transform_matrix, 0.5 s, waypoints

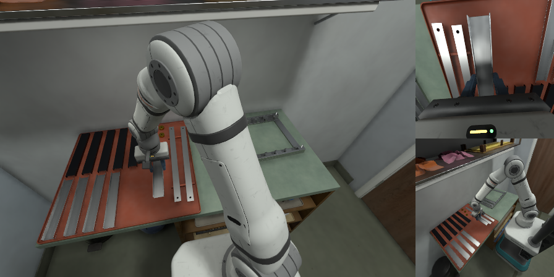R 445 250 913, 2 1 -100, -2 100 1, 37. Base. Camera 2 135 1519, 67 -13 -73, -19 -98 0
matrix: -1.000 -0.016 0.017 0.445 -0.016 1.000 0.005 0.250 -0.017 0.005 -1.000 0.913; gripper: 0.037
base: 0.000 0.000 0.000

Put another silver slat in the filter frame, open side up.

matrix: -0.998 -0.030 0.054 0.515 -0.030 1.000 0.002 0.061 -0.054 0.000 -0.999 0.912; gripper: 0.000
